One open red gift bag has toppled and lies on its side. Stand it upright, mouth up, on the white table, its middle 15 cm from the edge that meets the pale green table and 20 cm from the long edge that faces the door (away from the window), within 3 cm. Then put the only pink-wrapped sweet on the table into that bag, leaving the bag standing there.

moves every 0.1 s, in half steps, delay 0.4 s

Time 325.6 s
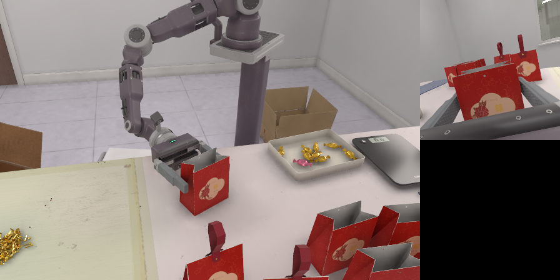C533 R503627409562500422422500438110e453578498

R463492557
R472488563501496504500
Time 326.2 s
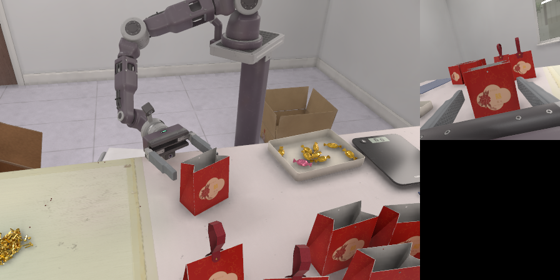C533 R495626420562500422422500438110e450576506

R597468566516472527500
R604476563517468531500
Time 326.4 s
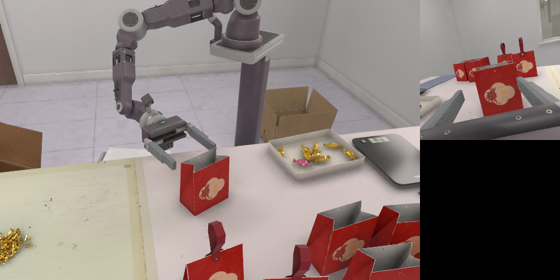C533 R496623427564505424424498436110e447571511

R611486559518464534460
R612496553518462535461
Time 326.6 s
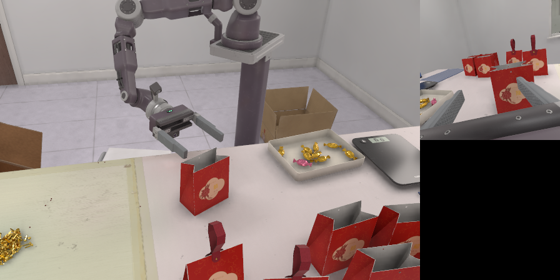C533 R503620434569512428428496430110e445563514

R613510541520462536500
R611522528520464536500
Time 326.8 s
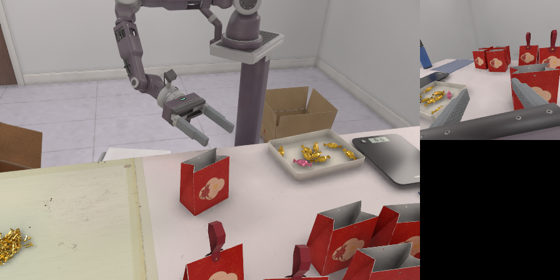C533 R513617440573523436436493424078e445553513

R604536514519468532500
R597546502516472527500
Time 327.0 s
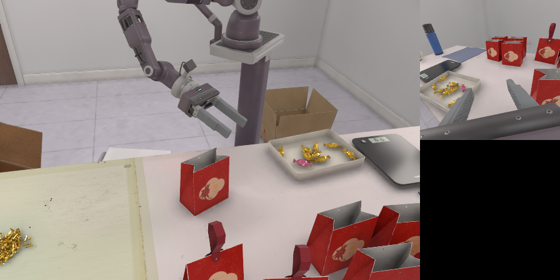C533 R524616446577536447446491416070e446544508

R578550495510480519500
R560546492505486514500
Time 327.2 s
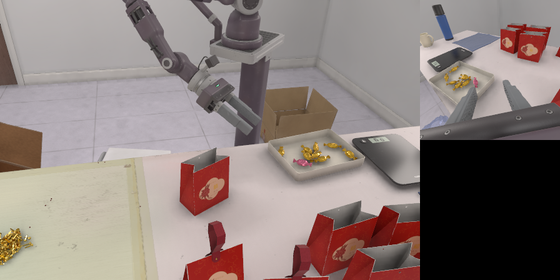C533 R536617450577549460458491410044e450537498

R534536494502494507500
R519524497
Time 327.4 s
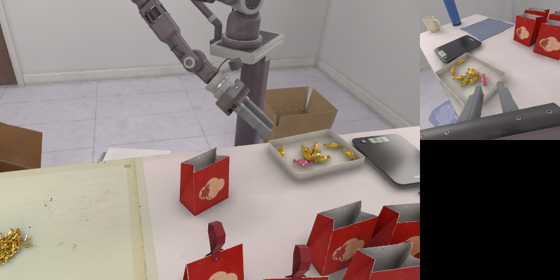C533 R546621450575560471469493405030e457534486

R507512498
R502502499500500500500
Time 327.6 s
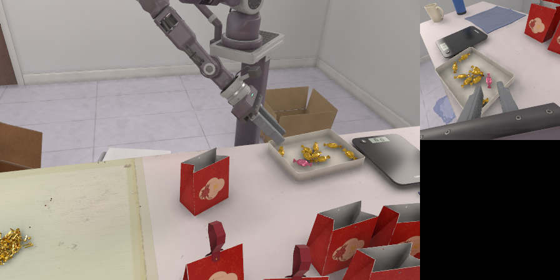C533 R553627450573565478476494403030e464536474

hold
R500500500
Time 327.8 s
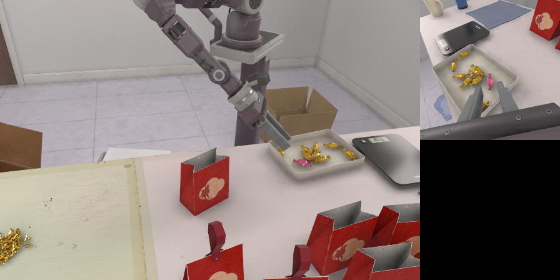C533 R557630449572567480478495403030e467540469

hold
R502502499
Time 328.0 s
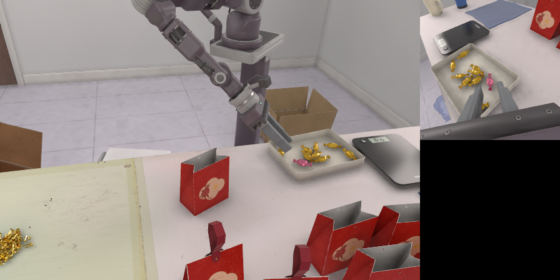C533 R557631449572567480478495403030e467542469

R507506498500498500500
R513512497
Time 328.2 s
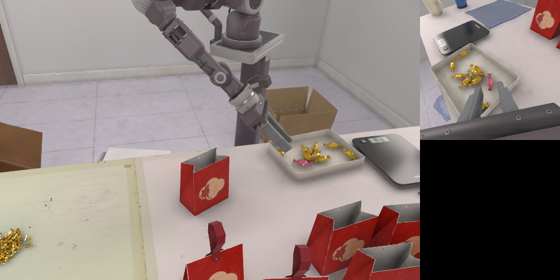C533 R557631449572567480478495403030e468542469

R522520495500496500500
R529526493
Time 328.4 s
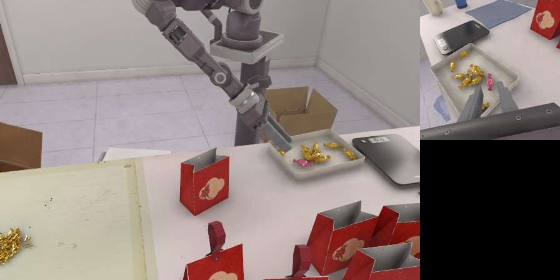C533 R557631449572567480478495403030e467542469

R531528493500498500500
R529528493500498500500
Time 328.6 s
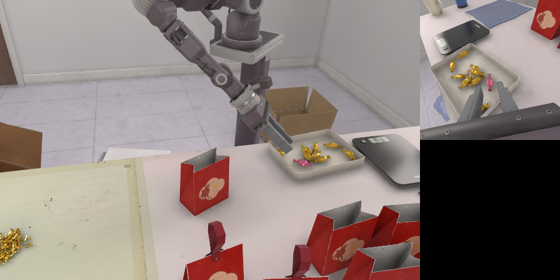C533 R558632449572567481478495402030e468543468

R526528494
R520522495500500500497
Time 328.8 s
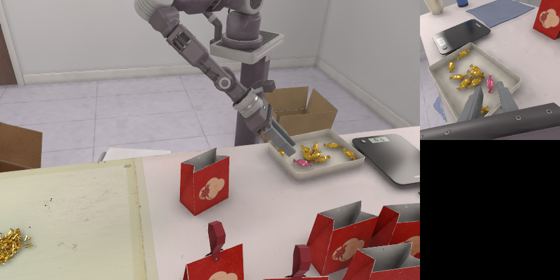C533 R561634448572567482480495402030e469545467

R511514497500500500496
R504508499
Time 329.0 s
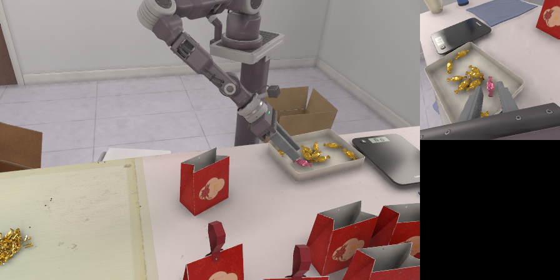C533 R564637447572567482480495402030e471549465

hold
R500500500500502500497
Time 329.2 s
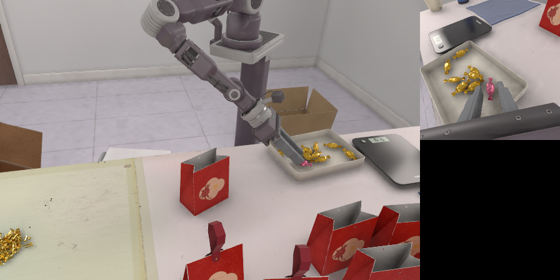C533 R567640447572567483481495402030e473553463

hold
R500500500500500500497
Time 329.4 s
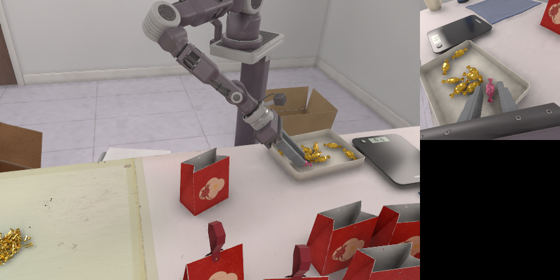C533 R568641446572567483481495402029e474555462

hold
R500500500500500500497
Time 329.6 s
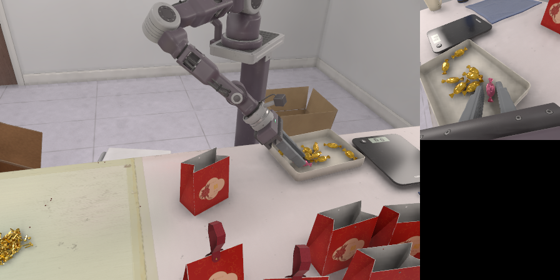C533 R568641446572567482481495402023e474556462

hold
R500500500500500500497
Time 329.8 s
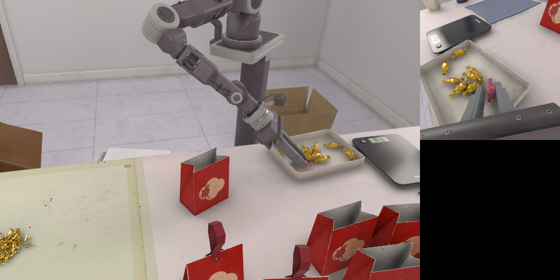C533 R568641446572567482480495402020e473557463

hold
R500500500500500500497
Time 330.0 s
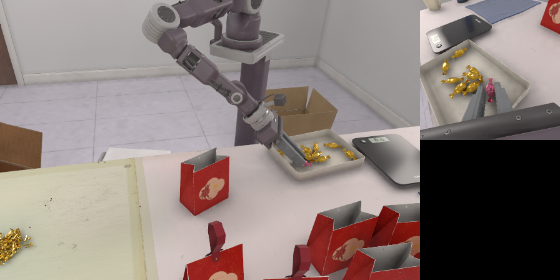C533 R568641446572567482481495402017e473557463

hold
hold
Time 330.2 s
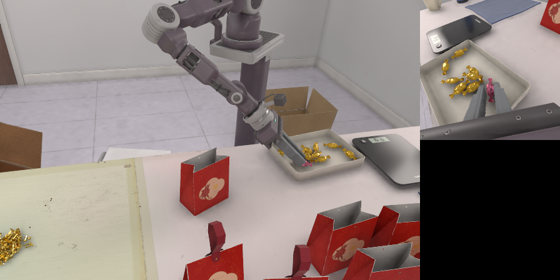C533 R568641446572567482480495402016e473557463

R496494501
R494486500
R489468501500500502500
R486450499501502502500
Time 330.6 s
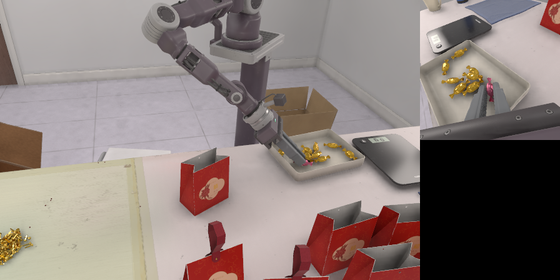C533 R568641446572567482480495402015e473557463

R474436489506506508500
R460430480511510513500
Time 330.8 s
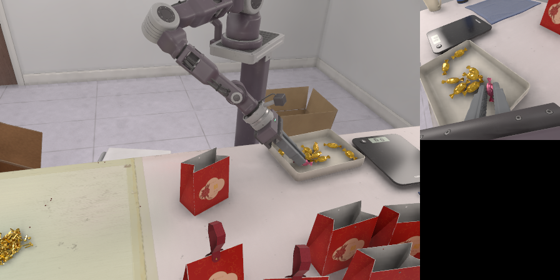C533 R567641446572567482480495402015e473556463

R440434468515516522500
R422438456519524530500
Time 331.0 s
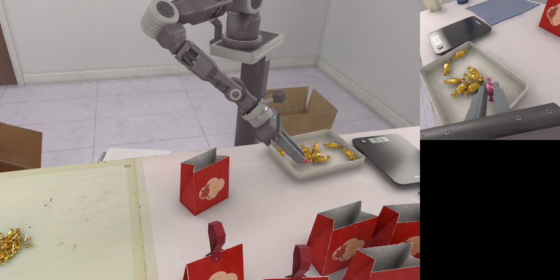C533 R566638446572567482480495402015e472553463

R409442442522528534500
R403442436524530537500
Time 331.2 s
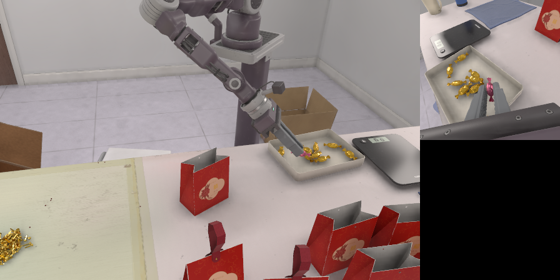C533 R564631446570569482479496402015e474543463

R400446438525530539500
R396452439527532542500
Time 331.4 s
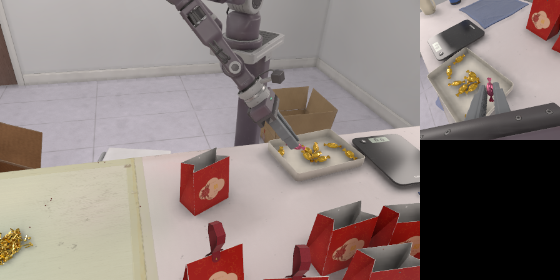C533 R558625443564575482474499403015e483523462

R392456438528532544500
R390460439528532544500
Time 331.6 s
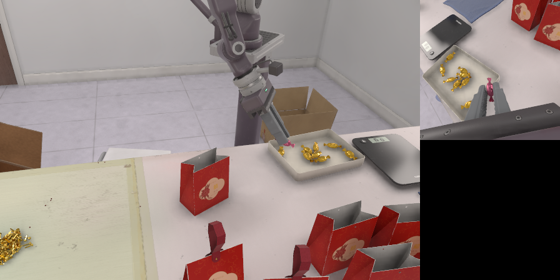C533 R549619438553583483464503407015e502505463

R389466441528534546500
R392474444526532546500
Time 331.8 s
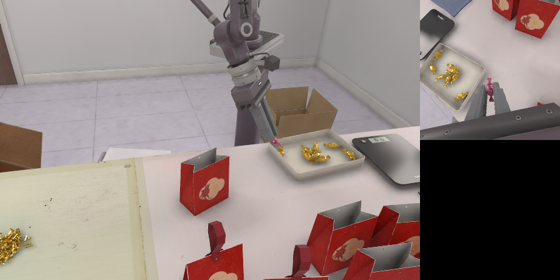C533 R539613432541590486455507411015e518497465

R407484452523528539500
R427496463517522531500
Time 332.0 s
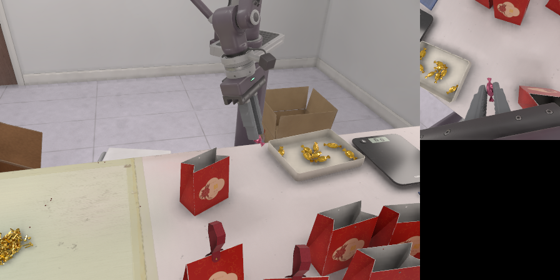C533 R528609426526596492444508418015e529496464

R453506476511512521500
R476510488505506512500
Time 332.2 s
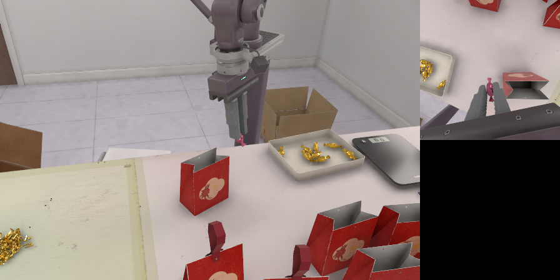C533 R517605420511599500434507426015e535500461

R491508496
hold
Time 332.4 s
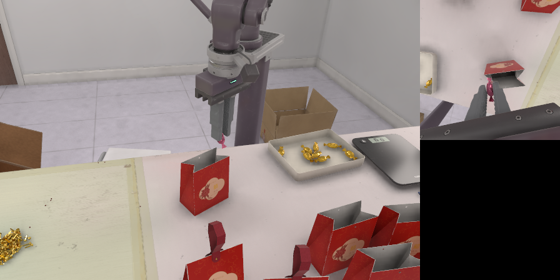C533 R507603415498600508426504433015e537507456

hold
hold
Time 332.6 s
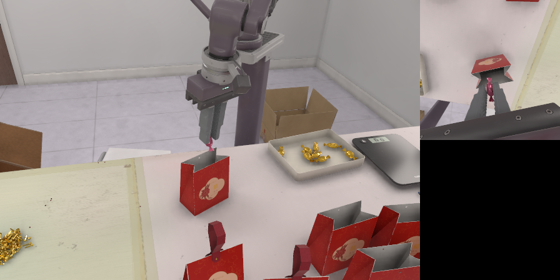C533 R502603412491599513422501437015e536513453

R500504498
R500510498
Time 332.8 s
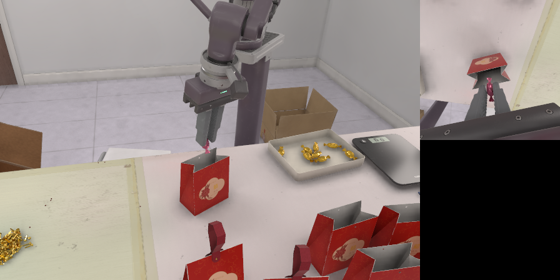C533 R501604412489598514421500438015e536514452

R500520498500498500500
R500526500
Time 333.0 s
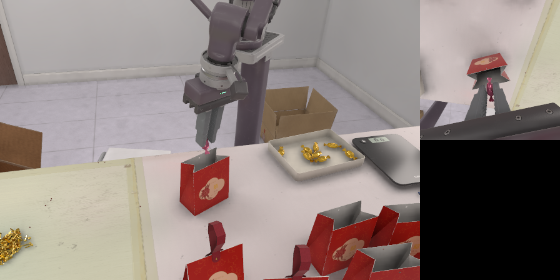C533 R501604412489598514421500438015e537514452

R502530500
R502532499
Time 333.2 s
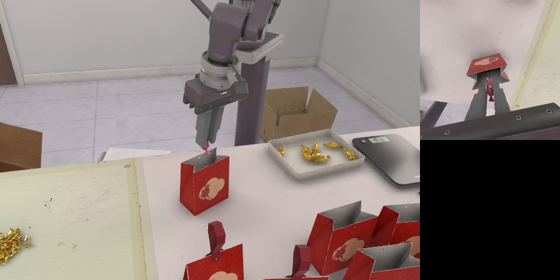C533 R501605411489598514421500438015e537515452

R503532497
R501530496
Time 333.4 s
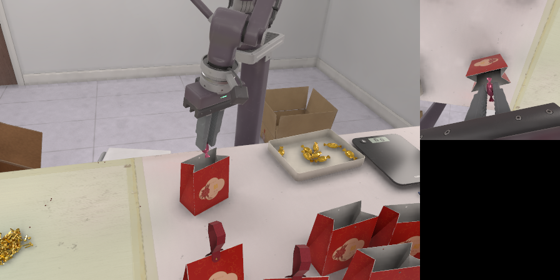C533 R501607411489598514422500438015e537516451

R500530498
R500532498
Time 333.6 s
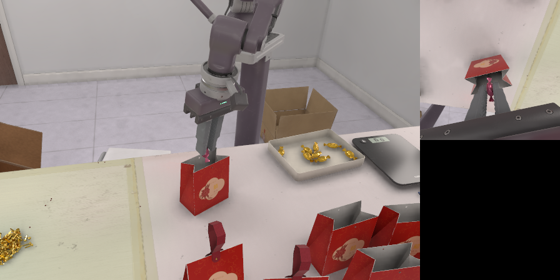C533 R501610411489598514422500437015e537517451

R500534500499500498500
R500534500497500497500
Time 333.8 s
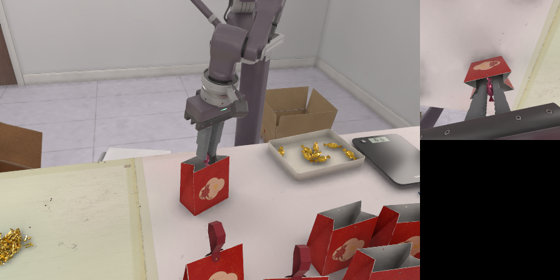C533 R501613411489598514422500437015e537519450

R500536502495500497500
R500538502495500497500
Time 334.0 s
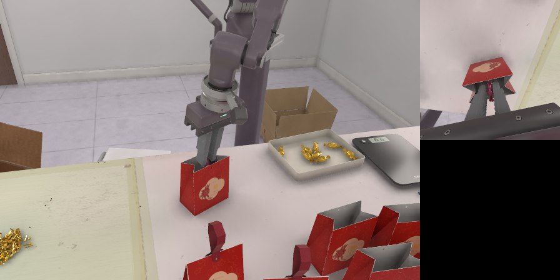C533 R501617411489598514422500437015e537521449

R500540502495500497500
R500540500495500495500
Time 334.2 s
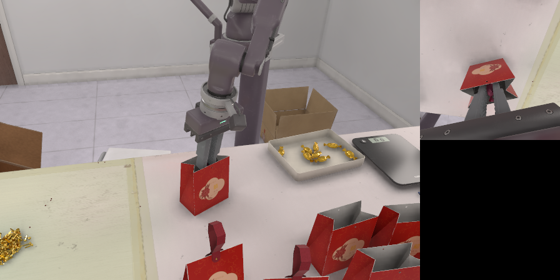C533 R501620411490599513422500438015e536523448

R500540500493500494500
R498536500493500496500
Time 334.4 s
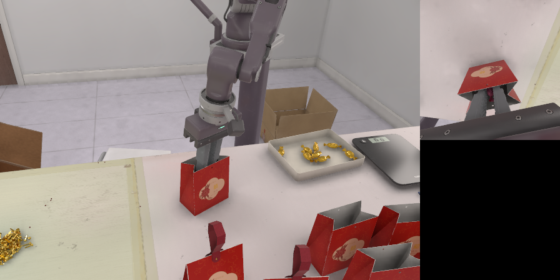C533 R501624411491599512422500438015e536525447

R500528500495500497500
R500520500
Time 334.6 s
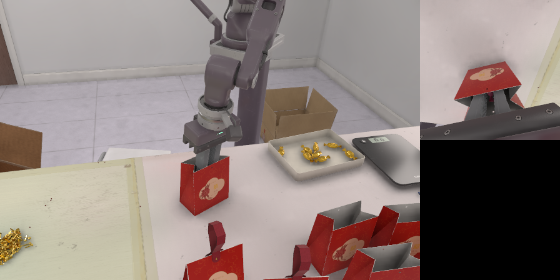C533 R501628411492599510422500437015e535526447

hold
hold
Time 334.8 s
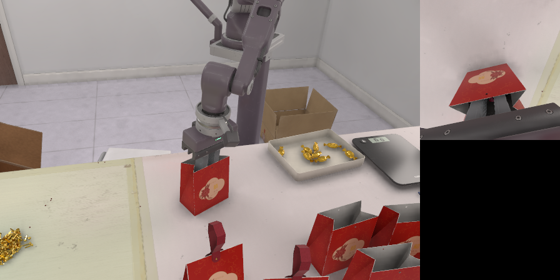C533 R501632411494600507422500438015e534528446

R500500500
hold
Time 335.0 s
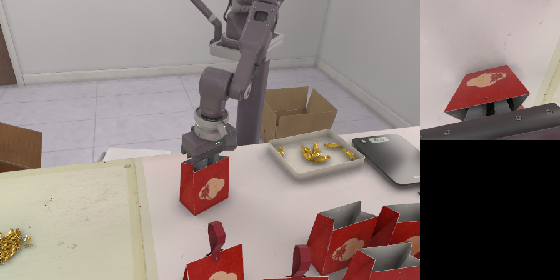C533 R501635411495600506422500437015e533529446

hold
R500500500498500500507
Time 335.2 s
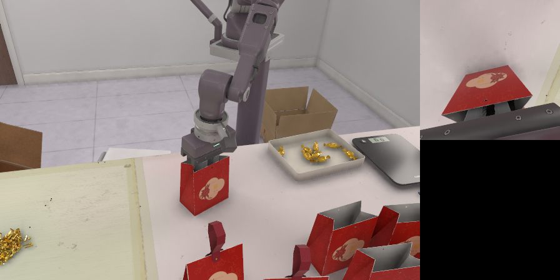C533 R501636411496600506422500438015e532530445

hold
R500500500500500500500
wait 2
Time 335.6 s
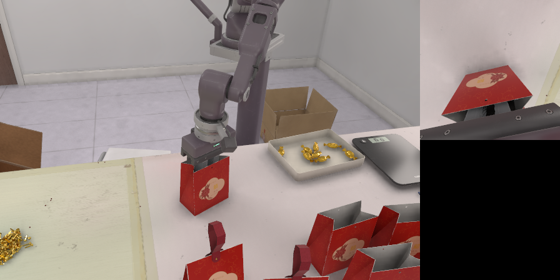C533 R501636411496600506422500438015e532530446

hold
R500496500
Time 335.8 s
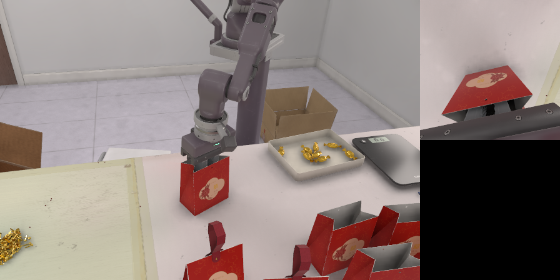C533 R501636411496600505422500438015e532529446

R500488500
R500472498
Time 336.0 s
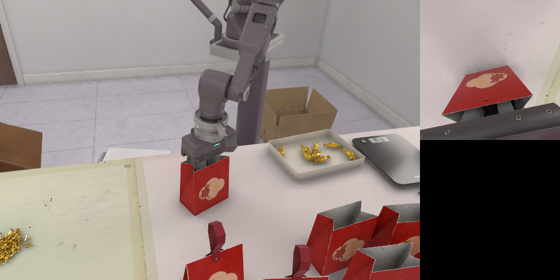C533 R501636411496600505422500437022e532530446

R503450497
R503430497
